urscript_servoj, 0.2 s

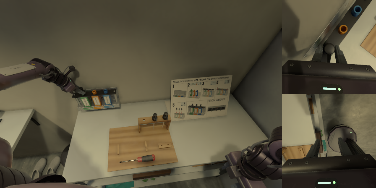R joints 94 72 -114 131 -75 -15 35, 325 -277 231, 2 -4 -100, -92 -38 0, 50. L joints 93 65 -128 56 -34 36 -116, 573 542 223, 38 -27 -88, -57 -82 0, 31. Torso joints 918. Base. Head 16 47. Camera 131 23 809, 65 19 -73, 28 -96 0
servoj([1.6356, 1.2553, -1.9939, 2.2848, -1.3009, -0.2608, 0.6078]) # right
rq_move(139) # right
servoj([1.6299, 1.1273, -2.2274, 0.9732, -0.6000, 0.6199, -2.0295]) # left
rq_move(183) # left
set_torso([0.918])
set_base([0.000, 0.000, 0.0000])
set_head([0.2798, 0.8197])

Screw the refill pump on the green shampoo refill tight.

servoj([1.6361, 1.2539, -1.9935, 2.2840, -1.3015, -0.2598, 0.6086]) # right
servoj([1.6260, 1.1247, -2.2283, 0.9734, -0.5970, 0.6170, -2.0298]) # left
rq_move(148) # left
set_base([0.000, 0.000, -0.0001])
